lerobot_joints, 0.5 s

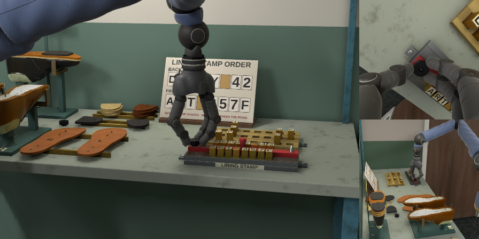R joints 32 116 -42 123 -72 14 169, 387 -708 860, 0 0 -100, 51 -86 0, 19, tips 0 -21 176, 15 21 178, -15 20 178. Torso joints 532. Base. Camera -1084 -784 1294, 96 7 -25, 7 -100 -1
{"j1.pos": 32.0, "j2.pos": 115.8, "j3.pos": -42.3, "j4.pos": 123.2, "j5.pos": -71.9, "j6.pos": 13.7, "j7.pos": 169.1, "grip.pos": 12, "thumb_x.pos": 0.0, "thumb_y.pos": -20.9, "thumb_z.pos": 176.1, "index_x.pos": 15.2, "index_y.pos": 20.9, "index_z.pos": 177.6, "middle_x.pos": -15.2, "middle_y.pos": 19.9, "middle_z.pos": 178.2, "t1.pos": 532.3, "forward.pos": 0.0, "left.pos": 0.0, "turn_left.pos": 0.0}

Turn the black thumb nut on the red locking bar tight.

{"j1.pos": 31.8, "j2.pos": 115.9, "j3.pos": -42.2, "j4.pos": 123.1, "j5.pos": -71.7, "j6.pos": 13.9, "j7.pos": 166.3, "grip.pos": 18, "thumb_x.pos": 0.0, "thumb_y.pos": -24.5, "thumb_z.pos": 176.1, "index_x.pos": 15.2, "index_y.pos": 24.7, "index_z.pos": 177.7, "middle_x.pos": -15.2, "middle_y.pos": 25.2, "middle_z.pos": 178.2, "t1.pos": 532.3, "forward.pos": 0.0, "left.pos": 0.0, "turn_left.pos": 0.0}
